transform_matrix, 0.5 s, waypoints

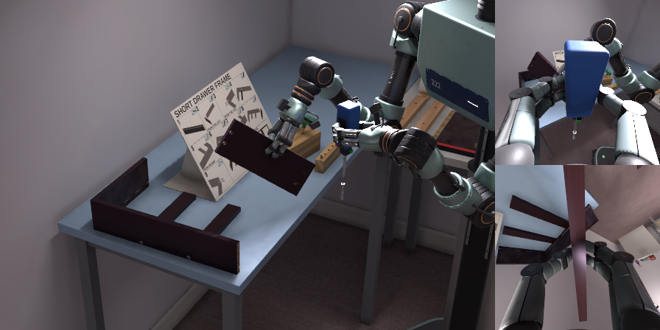R 549 -207 274, 63 10 -77, 16 95 25, 8, tips 0 -12 144, 12 13 146, -12 13 146. L 461 -5 408, 5 -97 -23, -100 -6 1, 35, tips 0 29 146, 12 -23 144, -12 -23 144. Base. Camera 1466 1304 1270, -42 -75 -51, -87 49 0
right matrix: -0.758 0.160 0.632 0.549 0.282 0.955 0.096 -0.207 -0.588 0.251 -0.769 0.274; gripper: 0.008; thumb: 0.000 -0.012 0.144; index: 0.012 0.013 0.146; middle: -0.012 0.013 0.146
left matrix: 0.019 -0.998 0.052 0.461 -0.229 -0.055 -0.972 -0.005 0.973 0.007 -0.229 0.408; gripper: 0.035; thumb: 0.000 0.029 0.146; index: 0.012 -0.023 0.144; middle: -0.012 -0.023 0.144
base: 0.000 0.000 0.000

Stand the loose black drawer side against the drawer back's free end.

right matrix: -0.932 -0.239 0.272 0.547 -0.234 0.971 0.053 -0.190 -0.276 -0.014 -0.961 0.172; gripper: 0.000; thumb: 0.000 0.021 0.123; index: 0.012 -0.019 0.127; middle: -0.012 -0.018 0.128
left matrix: 0.019 -0.998 0.052 0.461 -0.227 -0.055 -0.972 -0.005 0.974 0.007 -0.228 0.415; gripper: 0.020; thumb: 0.000 -0.011 0.128; index: 0.012 0.009 0.128; middle: -0.012 0.010 0.127
